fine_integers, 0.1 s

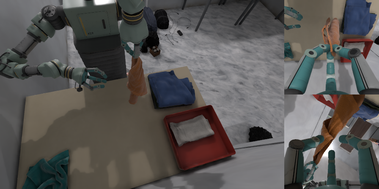R 473 -18 266, 38 90 -22, -92 39 0, 40, tips 0 -28 147, 24 14 146, -24 14 147. L 517 140 485, -4 5 -100, -51 86 7, 1, tips 0 8 147, 7 -5 148, -5 -7 147. Base. Camera 887 47 897, -41 16 -90, 26 96 5
47264,-1808,26570,-10317,15558,8239,3969,0,-2811,14657,2380,1378,14643,-2419,1394,14667,51666,14004,48541,8257,-30027,-997,84,0,816,14681,668,-517,14780,-521,-690,14733,0,0,0

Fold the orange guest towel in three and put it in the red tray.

47053,-1591,26348,-10202,15584,8261,4007,0,-2837,14665,2406,1406,14654,-2435,1446,14633,51813,13938,48581,11185,-29303,-770,3745,0,-1865,12838,-2758,1593,11621,2525,1466,11768,2,12,-1
